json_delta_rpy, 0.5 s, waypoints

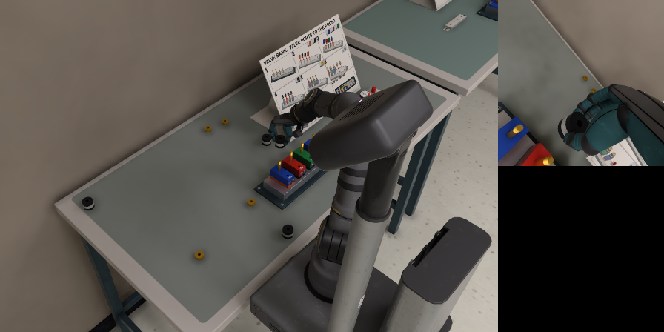R 456 -234 145, 0 0 -100, 99 10 0, 23, tips 13 23 104, 20 59 105, 4 58 105. Base. Camera -266 627 1173, 49 -50 -71, -71 -71 0

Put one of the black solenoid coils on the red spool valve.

{"arm": {"position": {"x": -38.7, "y": -6.4, "z": 1.1}, "rotation": {"roll": 0.3, "pitch": 0.1, "yaw": 2.1}, "grip": 0.10, "thumb": {"thumb_x": 2.3, "thumb_y": 23.6, "thumb_z": -8.9}, "index": {"index_x": -1.6, "index_y": -12.8, "index_z": -3.9}, "middle": {"middle_x": 0.0, "middle_y": -11.5, "middle_z": -4.2}}, "base": {"forward": 0.1, "left": -0.1, "turn_left": 0.0}}
